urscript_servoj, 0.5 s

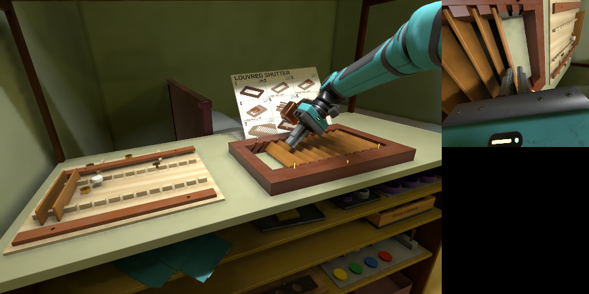R joints 7 6 104 41 90 -29, 657 77 64, -18 68 -71, -18 69 71, 10. Base. Camera -43 322 346, 93 -2 -37, -4 -100 -7
servoj([0.1169, 0.1035, 1.8092, 0.7153, 1.5754, -0.5045])
rq_move(232)
set_base([0.000, 0.000, 0.0000])

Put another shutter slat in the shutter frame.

servoj([-0.0545, 0.0382, 1.7794, 0.6635, 1.5050, -0.3137])
rq_move(209)
set_base([0.000, 0.000, 0.0003])
